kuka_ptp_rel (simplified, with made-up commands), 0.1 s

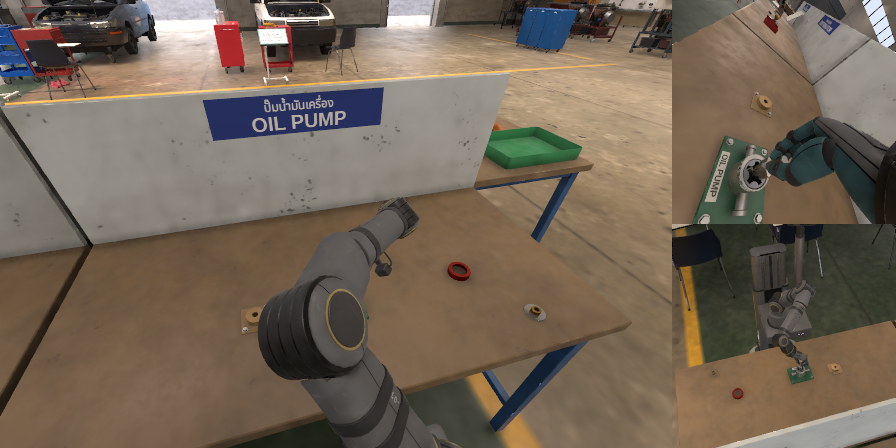R joints 129 -41 97 108 79 86 -114, 466 14 911, 1 1 -100, 48 88 1, 4, tips 13 31 104, 21 45 105, 6 50 105. Torso joints 450. Base. Camera 23 137 1435, 76 -20 -62, -25 -97 0

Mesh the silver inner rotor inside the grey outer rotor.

PTP_REL {A1 -0.08, A2 -0.06, A3 0.14, A4 0.47, A5 0.37, A6 -0.40, A7 -0.29}
GRIP(0.0)
SET_middle({middle_x -0.3, middle_y -1.2, middle_z -0.9})
